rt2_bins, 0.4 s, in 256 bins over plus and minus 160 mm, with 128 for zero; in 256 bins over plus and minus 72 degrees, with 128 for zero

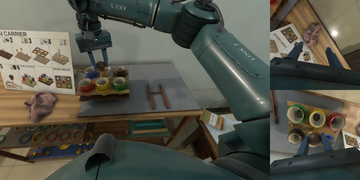R 498 28 983, 0 1 -100, -24 97 1, 36. L 444 367 1036, 12 -6 -99, -48 87 -11, 70. Base. Head -14 46. Camera 108 -20 1212, 67 -17 -72, -25 -97 0

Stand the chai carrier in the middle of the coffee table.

0 128 128 130 128 128 128 255 128 128 128 128 128 128 92 128 128 128 128 128
